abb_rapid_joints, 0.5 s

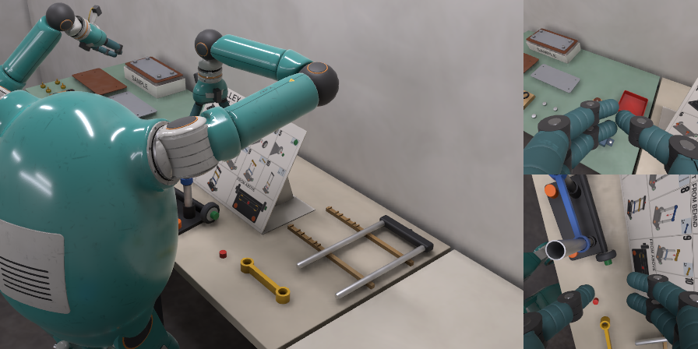R joints 94 56 -66 118 99 -90 118, 375 -95 1041, 4 6 -100, 82 -57 0, 31, tips 0 -24 145, 12 24 147, -12 23 147. L joints 49 55 -2 119 51 -95 122, 543 298 1139, 77 -9 -64, -11 -99 1, 0, tips 0 13 144, 12 -1 145, -12 -1 145. Torso joints 485. Base. Camera -959 -824 1823, 78 34 -52, 40 -92 -1
T_ROB_R: MoveAbsJ [94.4,56.2,-65.6,118.3,99.3,-90.0,118.1], vmax, fine, tool0;
T_ROB_R: g_MoveTo 30.6;
T_ROB_R: Set_thumb [0.0,-24.4,145.4];
T_ROB_R: Set_index [11.5,23.6,146.6];
T_ROB_R: Set_middle [-11.5,23.1,147.0];
T_ROB_L: MoveAbsJ [48.7,55.4,-2.0,118.8,50.7,-95.2,122.1], vmax, fine, tool0;
T_ROB_L: g_MoveTo 0.0;
T_ROB_L: Set_thumb [0.0,13.2,144.1];
T_ROB_L: Set_index [11.5,-0.6,145.5];
T_ROB_L: Set_middle [-11.5,-0.6,145.5];
Set_torso [484.8];
Set_base [0.0,0.0,0.0];

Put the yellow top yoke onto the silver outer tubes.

T_ROB_R: MoveAbsJ [94.4,56.2,-65.6,118.3,99.4,-90.1,118.1], vmax, fine, tool0;
T_ROB_R: g_MoveTo 30.8;
T_ROB_R: Set_thumb [0.0,-24.5,145.4];
T_ROB_R: Set_index [11.5,23.8,146.5];
T_ROB_R: Set_middle [-11.5,23.2,146.9];
T_ROB_L: MoveAbsJ [48.5,55.4,-1.9,118.9,50.7,-95.2,122.1], vmax, fine, tool0;
T_ROB_L: Set_thumb [0.0,7.8,141.8];
T_ROB_L: Set_index [11.5,3.7,143.2];
T_ROB_L: Set_middle [-11.5,3.7,143.2];
Set_base [-3.2,2.5,-16.4];
